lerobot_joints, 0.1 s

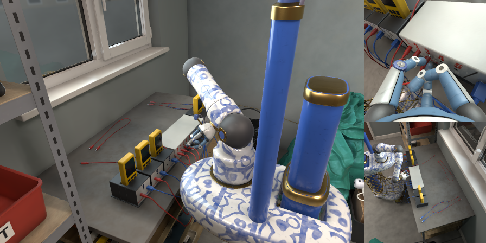R joints 37 65 -40 112 82 94 -39, 350 -236 815, 60 59 -54, 19 -76 -63, 11, tips 0 -6 143, -18 -10 95, -5 12 146. Torso joints 529. Base. Camera -125 697 1501, 42 -78 -47, -89 -46 -4
{"j1.pos": 37.0, "j2.pos": 65.1, "j3.pos": -39.5, "j4.pos": 111.5, "j5.pos": 81.6, "j6.pos": 93.7, "j7.pos": -38.8, "grip.pos": 8, "thumb_x.pos": 0.0, "thumb_y.pos": -6.0, "thumb_z.pos": 143.1, "index_x.pos": -17.9, "index_y.pos": -10.1, "index_z.pos": 94.9, "middle_x.pos": -5.3, "middle_y.pos": 12.5, "middle_z.pos": 146.4, "t1.pos": 529.0, "forward.pos": 0.0, "left.pos": 0.0, "turn_left.pos": 0.0}

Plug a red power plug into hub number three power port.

{"j1.pos": 36.0, "j2.pos": 64.4, "j3.pos": -39.7, "j4.pos": 112.7, "j5.pos": 83.0, "j6.pos": 92.4, "j7.pos": -36.6, "grip.pos": 8, "thumb_x.pos": 0.0, "thumb_y.pos": 9.9, "thumb_z.pos": 132.5, "index_x.pos": -17.8, "index_y.pos": -10.0, "index_z.pos": 95.5, "middle_x.pos": 4.4, "middle_y.pos": -9.8, "middle_z.pos": 135.5, "t1.pos": 528.9, "forward.pos": 0.2, "left.pos": 0.1, "turn_left.pos": 0.0}
